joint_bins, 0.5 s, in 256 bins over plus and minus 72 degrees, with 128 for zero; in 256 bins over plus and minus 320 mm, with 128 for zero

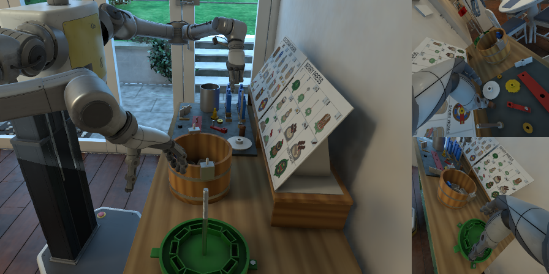R joints -10 88 12 131 97 -56 -11, 461 -408 1055, 0 0 -100, 68 73 0, 104, tips 9 -10 133, 25 112 135, 6 113 135, -11 113 131. L joints 44 64 -32 112 99 -73 -31, 589 253 1034, 0 -1 -100, -19 98 -1, 24, tips 14 -23 134, 16 -79 136, 7 -47 80, -11 -44 71. Torso joints 775. Base. Camera 653 -925 1463, -12 86 -50, 99 15 2

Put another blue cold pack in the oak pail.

128 128 128 128 128 128 128 255 128 128 128 128 128 128 128 128 128 128 128 128 132 130 134 88 141 109 86 60 128 128 128 128 128 128 128 128 128 128 128 128 128 128 128 128
